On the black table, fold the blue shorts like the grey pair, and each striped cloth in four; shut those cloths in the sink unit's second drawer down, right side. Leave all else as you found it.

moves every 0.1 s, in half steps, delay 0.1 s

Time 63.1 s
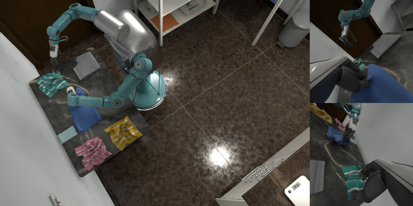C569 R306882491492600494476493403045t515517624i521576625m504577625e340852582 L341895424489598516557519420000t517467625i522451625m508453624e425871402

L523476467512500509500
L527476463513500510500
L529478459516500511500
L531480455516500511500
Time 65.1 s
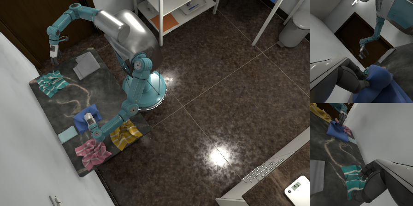C569 R306882491492600495476493403045t515517624i521576625m504577625e340852582 L371897383462577552545564438000t517466625i522450625m508452625e447876389

L513524485
L513524485
L511524484
L509522488
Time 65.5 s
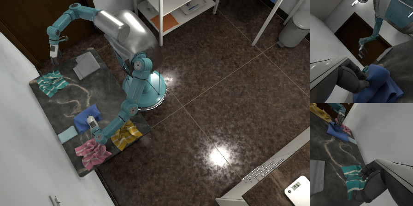C569 R306882491492600495476493403045t515517624i521576625m504577625e340852582 L374902380462577552545564438000t517466625i522450625m508452625e447874388

L505512494
hold
hold
hold
hold
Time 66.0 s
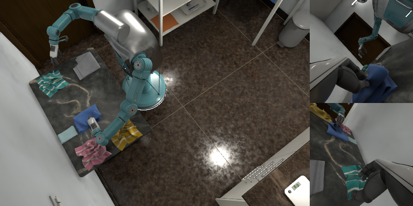C569 R306882491492600495476493403045t515517624i521576625m504577625e340852582 L375905378463577552545564438000t517466625i522450625m508452625e446873388

L502504496502500503500
L504506492505502504500
L504506489508502504500
L504506489508500507500
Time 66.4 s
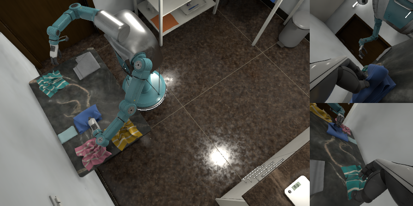C569 R306882491492600495476493403045t515517624i521576625m504577625e340852582 L375905377462575554544566439000t517466625i522450625m508452625e444871387

L504506492506500505500e461448492
L505502496e457442493
Le475462497
hold
